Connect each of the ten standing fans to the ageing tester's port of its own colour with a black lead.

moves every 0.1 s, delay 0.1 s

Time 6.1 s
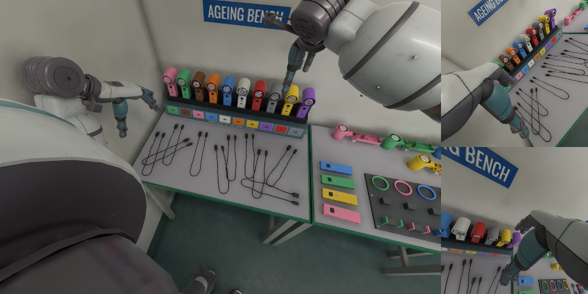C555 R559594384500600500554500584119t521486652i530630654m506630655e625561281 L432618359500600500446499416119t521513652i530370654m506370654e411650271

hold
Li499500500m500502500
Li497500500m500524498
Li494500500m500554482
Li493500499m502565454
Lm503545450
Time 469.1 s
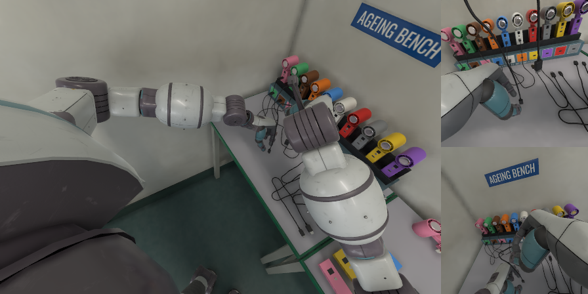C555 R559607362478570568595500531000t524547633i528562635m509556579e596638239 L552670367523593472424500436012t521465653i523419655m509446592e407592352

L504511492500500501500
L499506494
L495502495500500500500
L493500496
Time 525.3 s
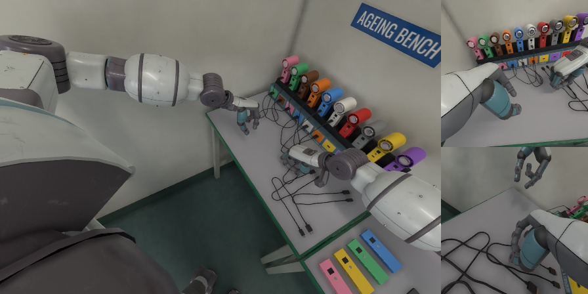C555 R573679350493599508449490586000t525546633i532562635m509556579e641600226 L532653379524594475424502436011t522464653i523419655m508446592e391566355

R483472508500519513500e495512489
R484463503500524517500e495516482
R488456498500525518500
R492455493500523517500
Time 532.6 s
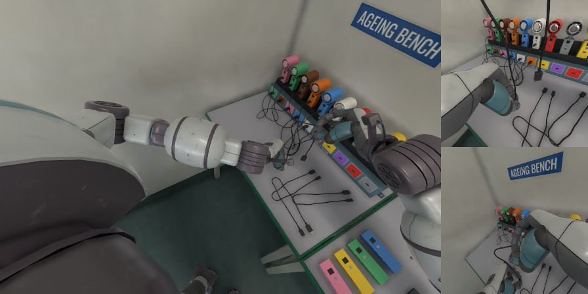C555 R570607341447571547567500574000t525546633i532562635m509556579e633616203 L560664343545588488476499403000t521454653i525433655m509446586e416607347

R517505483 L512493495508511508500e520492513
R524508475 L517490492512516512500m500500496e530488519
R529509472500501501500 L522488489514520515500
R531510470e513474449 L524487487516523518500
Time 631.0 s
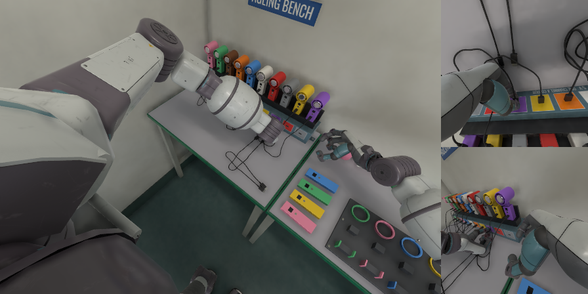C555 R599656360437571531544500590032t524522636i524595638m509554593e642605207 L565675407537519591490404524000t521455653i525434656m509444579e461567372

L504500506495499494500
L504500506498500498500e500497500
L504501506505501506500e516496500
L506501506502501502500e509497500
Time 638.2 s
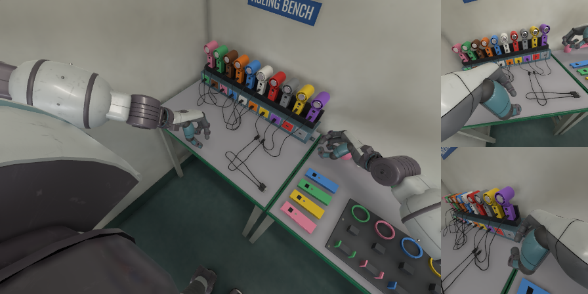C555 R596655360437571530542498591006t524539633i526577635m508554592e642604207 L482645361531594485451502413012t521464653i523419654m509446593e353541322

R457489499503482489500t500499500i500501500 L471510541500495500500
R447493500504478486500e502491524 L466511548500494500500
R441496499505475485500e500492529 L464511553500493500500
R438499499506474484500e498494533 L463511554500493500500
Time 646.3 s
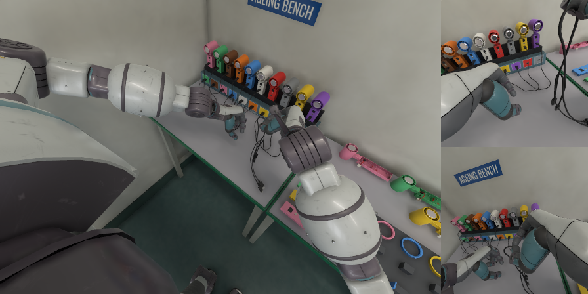C555 R540619359456571555578500563000t524545633i529560634m509556579e593643228 L520659378528594480437502422012t521464653i523419654m509446593e383565349

hold
hold
L500499500
R500500500
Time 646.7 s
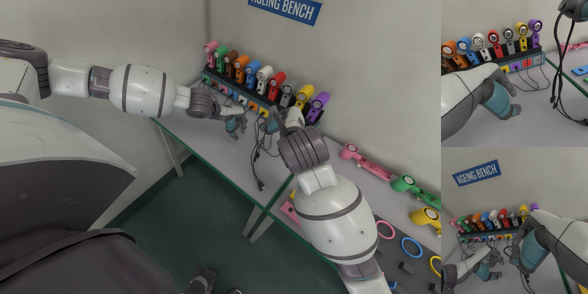C555 R539619359456571555578499563000t524545633i529560634m509556579e593643227 L520659378528594480437502422012t521464653i523419654m509446593e383565349

L500500500
hold
hold
hold
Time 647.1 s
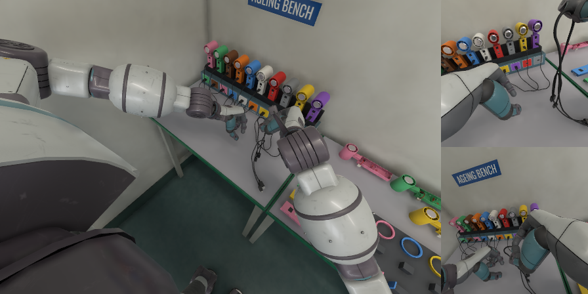C555 R539619359456571555578499563000t524545633i529560634m509556579e593643227 L520659378528594480437502422012t521464653i523419654m509446593e383565349

hold
hold
hold
hold
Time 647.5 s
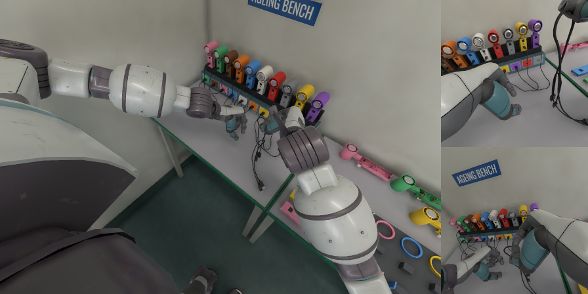C555 R539619359456571555578499563000t524545633i529560634m509556579e593643227 L520659378528594480437502422012t521464653i523419654m509446593e383565349

hold
R494498503 L494499503
R488497507 L487498507
R480496510 L479497511
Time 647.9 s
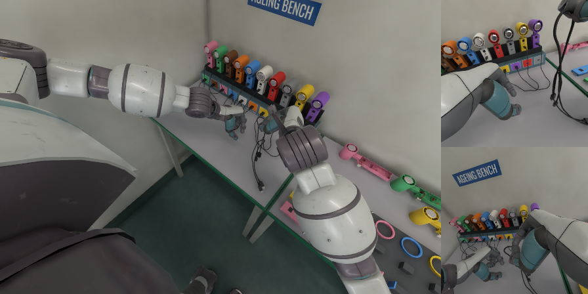C555 R537619360456571555578499563000t524545633i529560634m509556579e591643230 L518659379528594480437502422012t521464653i523419654m509446593e381564348

R475496512e483501521 L474497513
R470494514e480501525 L470496515
R470494514e479500525 L469496516
R473495512e480500522 L472497514
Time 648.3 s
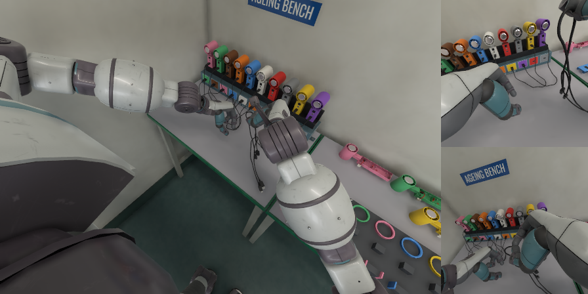C555 R526617365456571555578499563000t524545633i529560634m509556579e583644239 L507657384528594480437502422012t521464653i523419654m509446593e375559344

R478496510e484499517 L477496511
R485498507e488499512 L484498507
R490498505e492499508 L490498505
R495499502e496500504 L495499502
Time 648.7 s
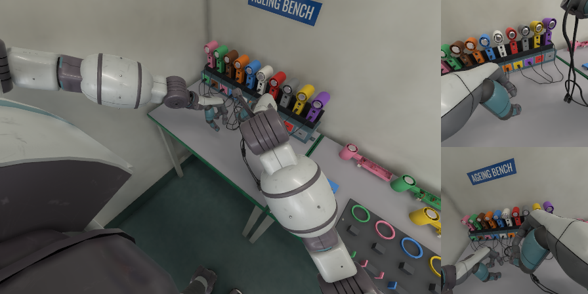C555 R519615368456571555578499563000t524545633i529560634m509556579e578643244 L499656388528594480437502422012t521464653i523419654m509446593e371555341

Re499500501 L498499501
hold
hold
hold
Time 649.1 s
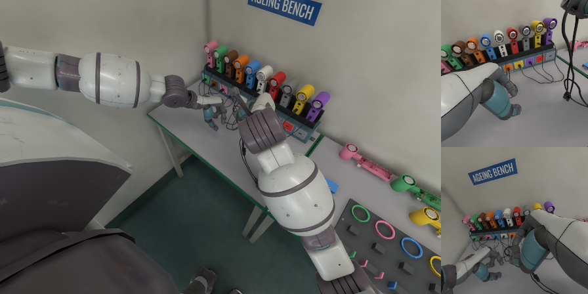C555 R519615369456571555578499563000t524545633i529560634m509556579e578643244 L499656388528594480437502422012t521464653i523419654m509446593e371555341

hold
hold
hold
hold
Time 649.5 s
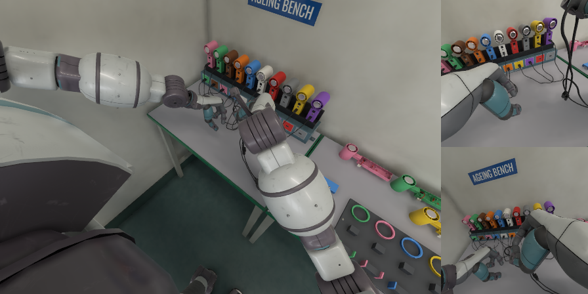C555 R519615369456571555578499563000t524545633i529560634m509556579e578643244 L499656388528594480437502422012t521464653i523419654m509446593e371555341

hold
hold
hold
hold
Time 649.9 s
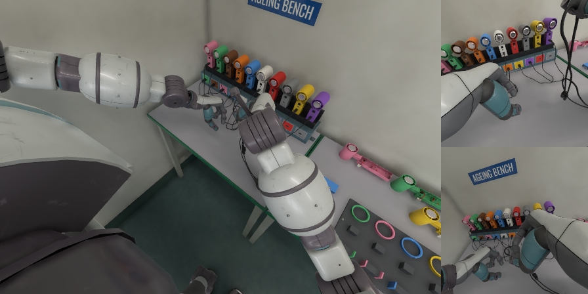C555 R519615369456571555578499563000t524545633i529560634m509556579e578643244 L499656388528594480437502422012t521464653i523419654m509446593e371555341

hold
R496500497
R492500494
R487500491
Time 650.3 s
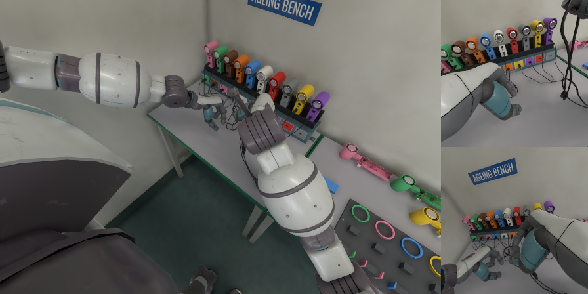C555 R517615367456571555578499563000t524545633i529560634m509556579e577644244 L499656388528594480437502422012t521464653i523419654m509446593e371555341

R485500489
R484500489e492503498
R486500490e494502499
R490500493e495501500
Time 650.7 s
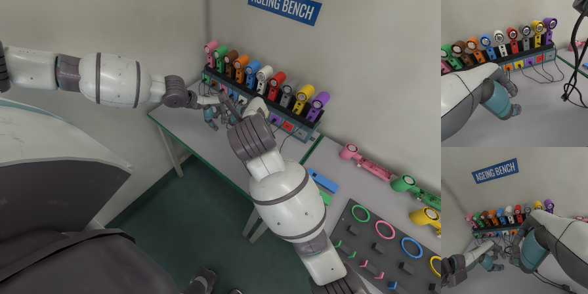C555 R512615363456571556578499563000t524545633i529560634m509556579e574645243 L499656388528594480437502422012t521464653i523419654m509446593e371555341

R493501495e496502500
Re498501500
hold
hold
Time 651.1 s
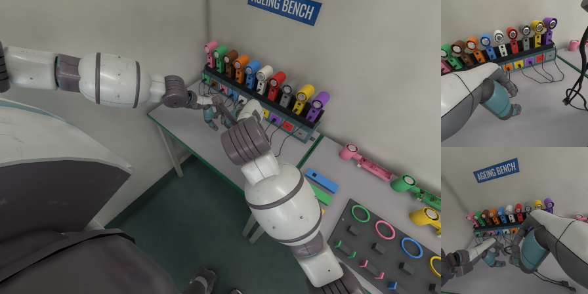C555 R510615362456571555578499563000t524545633i529560634m509556579e572646243 L499656388528594480437502422012t521464653i523419654m509446593e371555341

R500500500
hold
hold
hold
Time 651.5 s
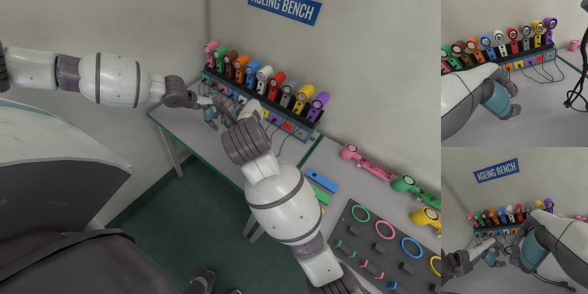C555 R510615362456571555578499563000t524545633i529560634m509556579e572646243 L499656388528594480437502422012t521464653i523419654m509446593e371555341

hold
hold
hold
hold
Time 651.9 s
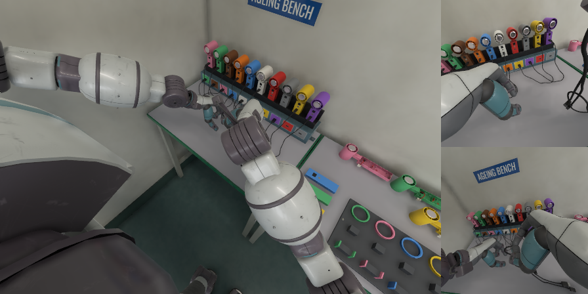C555 R510615362456571555578499563000t524545633i529560634m509556579e572646243 L499656388528594480437502422012t521464653i523419654m509446593e371555341

hold
hold
hold
R504500496
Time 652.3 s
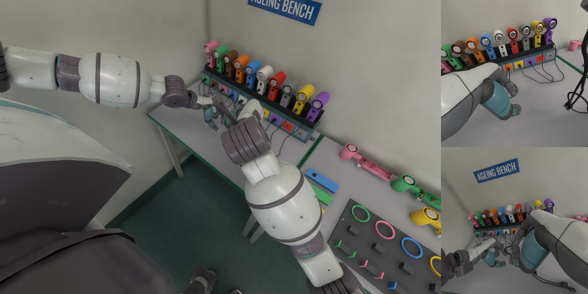C555 R510615362456571555578499563000t524545633i529560634m509556579e572646243 L499656388528594480437502422012t521464653i523419654m509446593e371555341

R508500491
R512500485
R512500482e512502484
R506499481e508502487
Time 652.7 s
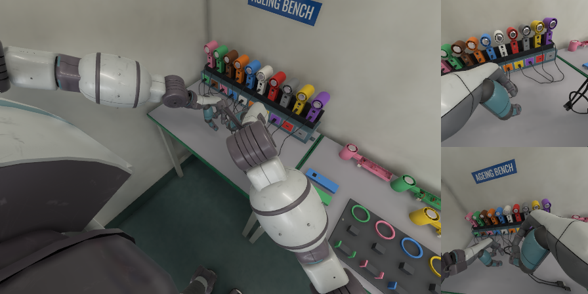C555 R514615357456571555578499563000t524545633i529560634m509556579e576647238 L499656388528594480437502422012t521464653i523419654m509446593e371555341

R496498484e500502493 L499500500
R484498496e489501505 L495501501
R477496510e482499517 L490500503
R475495519e479496525 L484499504
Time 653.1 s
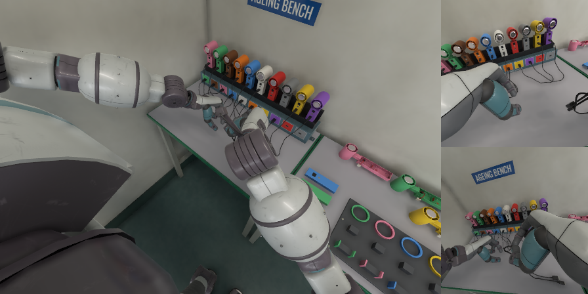C555 R509614355456570556578499563000t524545633i529560634m509556579e573647239 L497656388528594480437502422012t521464653i523419654m509446593e370554341

R477495520e481496525 L480499504
R482494517e484495521 L480498503
R486495514e487496516 L483498502
R490496510e491496511 L488497501
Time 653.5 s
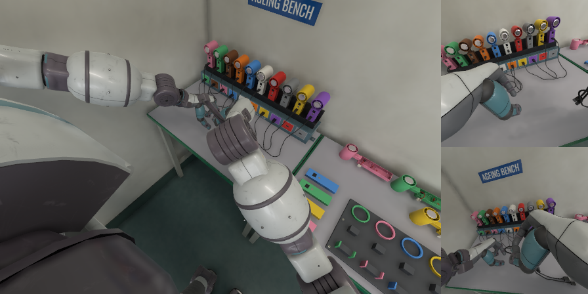C556 R501612362456571555578499563000t524545633i529560634m509556579e566645247 L489655389528594480437502422012t521464653i523419654m509446593e366551337

R493498507e494498507 L492498501
Re497499503 L496499501
hold
hold
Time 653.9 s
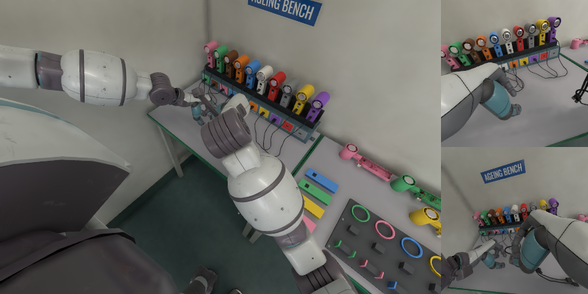C555 R499612364456571555578499563000t524545633i529560634m509556579e565645249 L487655390528594480437502422012t521464653i523419654m509446593e365550336

hold
hold
hold
hold
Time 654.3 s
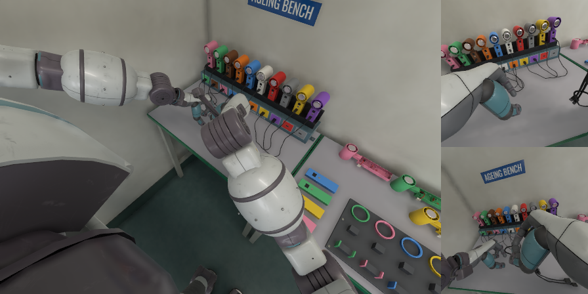C555 R499612364456571555578499563000t524545633i529560634m509556579e565645249 L487655390528594480437502422012t521464653i523419654m509446593e365550336

hold
hold
hold
hold
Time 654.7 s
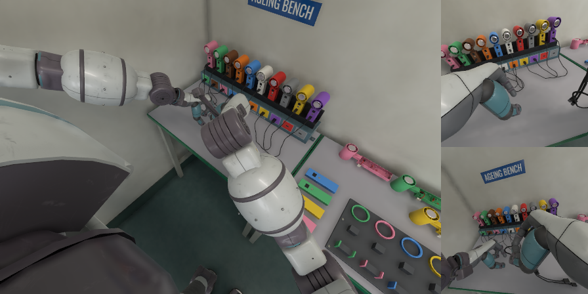C555 R499612364456571555578499563000t524545633i529560634m509556579e565645249 L487655390528594480437502422012t521464653i523419654m509446593e365550336

hold
hold
hold
hold
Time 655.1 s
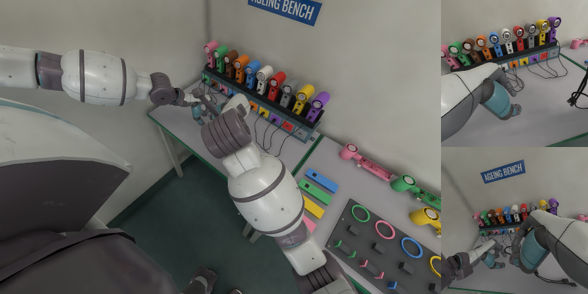C555 R499612364456571555578499563000t524545633i529560634m509556579e565645249 L487655390528594480437502422012t521464653i523419654m509446593e365550336

hold
hold
hold
hold
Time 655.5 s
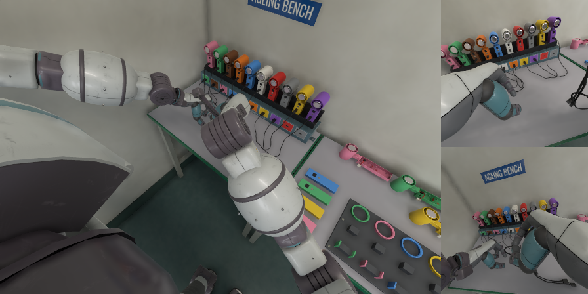C555 R499612364456571555578499563000t524545633i529560634m509556579e565645249 L487655390528594480437502422012t521464653i523419654m509446593e365550336

R505499504
R511497509 L501500500
R518494514 L505499501
R523492517e513493509 L510498502
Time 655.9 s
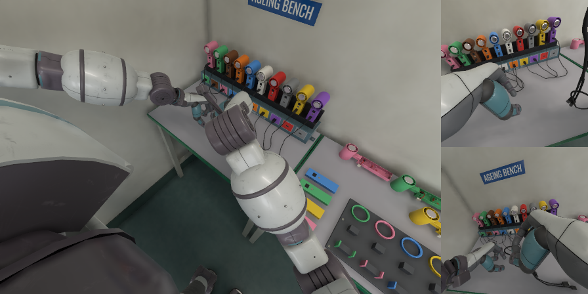C555 R503611367456571555578499563000t524545633i529560634m509556579e566644251 L488654390528594480437502422012t521464653i523419654m509446593e365551336

R527489519e516490511 L516497503
R529485518e516489512 L519496503
R527479515e513488513 L519495503
R523476510e511488515 L516496501
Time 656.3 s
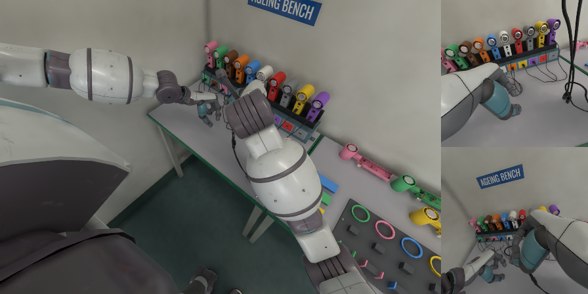C556 R514605374456571555578499563000t524545633i529560634m509556579e572640255 L495653391528594480437502422012t521464653i523419654m509446593e369553340

R516475505e510488515 L512497501
R510477502e515486515 L508499500
R506482500e518485513 L504499500
R503488500e517486510
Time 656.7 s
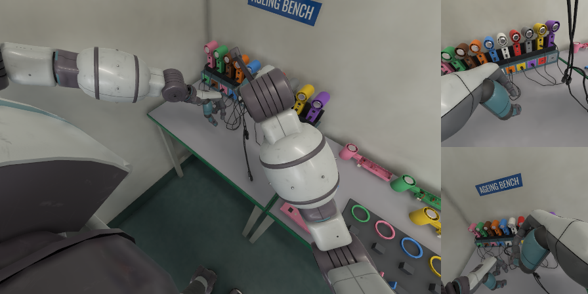C555 R519596375456571555578499563000t524545633i529560634m509556579e578634261 L499652391528594480437502422012t521464653i523419654m509446593e371554341

R501494499e510492506 L500500500
hold
R500500500
hold
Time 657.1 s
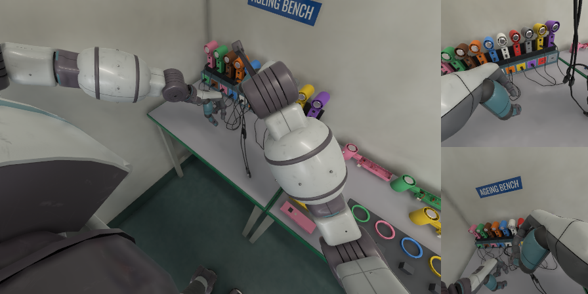C555 R519594375456571555578499563000t524545633i529560634m509556579e580632263 L498652391528594480437502422012t521464653i523419654m509446593e371554341

hold
hold
hold
hold
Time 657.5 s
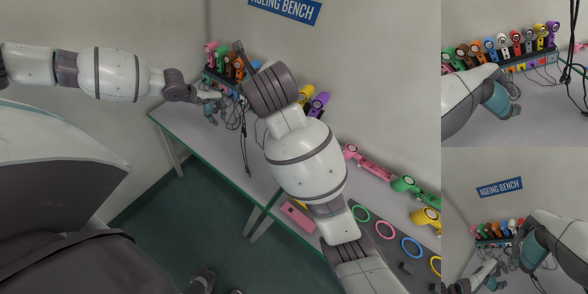C555 R519594375456571555578499563000t524545633i529560634m509556579e580632263 L498652391528594480437502422012t521464653i523419654m509446593e371554341

hold
hold
hold
hold
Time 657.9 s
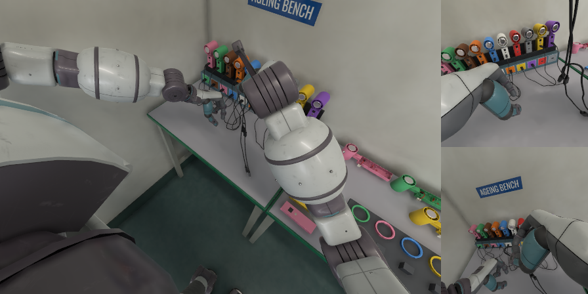C555 R519594375456571555578499563000t524545633i529560634m509556579e580632263 L498652391528594480437502422012t521464653i523419654m509446593e371554341

hold
hold
hold
hold
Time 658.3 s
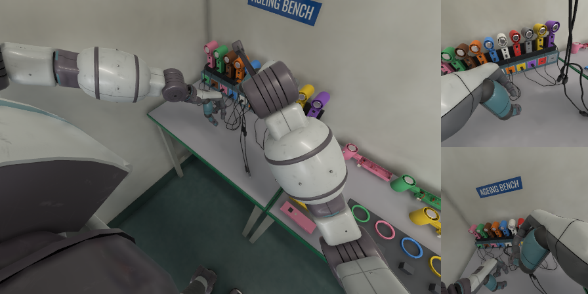C555 R519594375456571555578499563000t524545633i529560634m509556579e580632263 L498652391528594480437502422012t521464653i523419654m509446593e371554341

hold
hold
hold
hold
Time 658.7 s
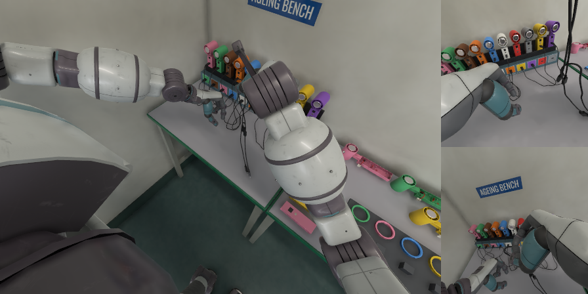C555 R519594375456571555578499563000t524545633i529560634m509556579e580632263 L498652391528594480437502422012t521464653i523419654m509446593e371554341

L502501494497499496500
L505502487494497492500
L507505480490495487500
L509505476489494484500
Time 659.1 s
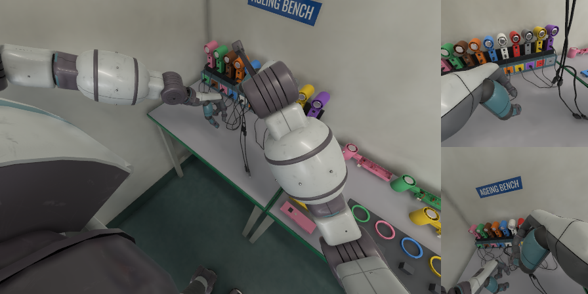C555 R519594375456571555578499563000t524545633i529560634m509556579e580632263 L501653387538589474440502420012t521464653i523419654m509446593e370554340

L509507477489494485500
L509506480491496487500
L509506483492496489500
L509505483493496489500
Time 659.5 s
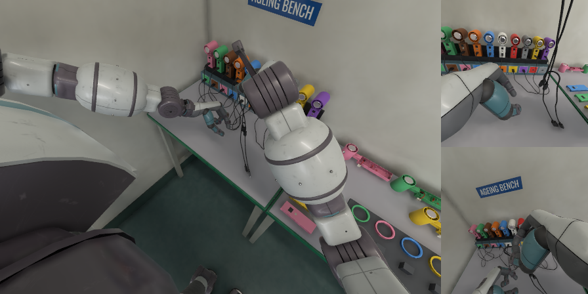C555 R519594375456571555578499563000t524545633i529560634m509556579e580632263 L505654378556576467447502415012t521464653i523419654m509446593e369557339

L509506483493497490500
L508505485495497492500
L508505488495497493500
L508507487495497494500
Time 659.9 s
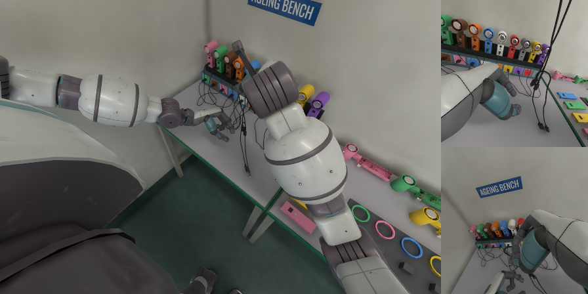C555 R519594375456571555578499563000t524545633i529560634m509556579e580632263 L509656372565566463450501413012t521464653i523419654m509446593e368564336

L508506487495498493500
L508505488496498493500
L511507487496497493500e498530485
L515511484495497494500e499539481
